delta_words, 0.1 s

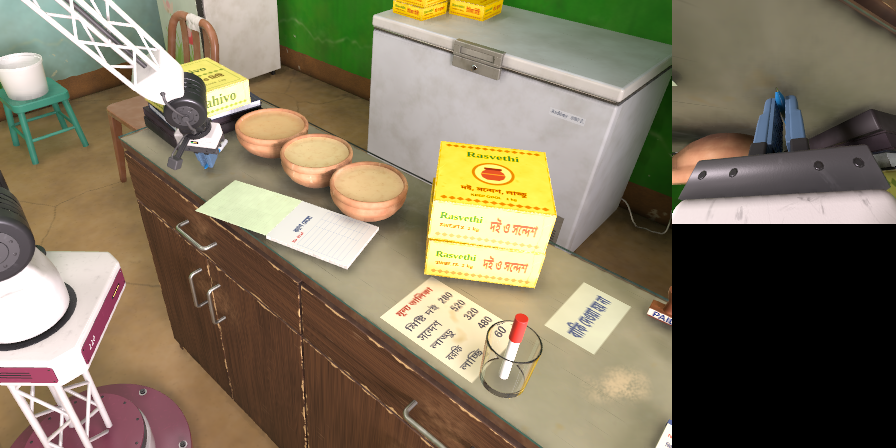R -307 678 1133, 7 95 32, -98 0 22, 8. Camera 703, 0 61 79, 100 -1 0

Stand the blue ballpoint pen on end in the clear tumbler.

R up 27 near 1 close 8
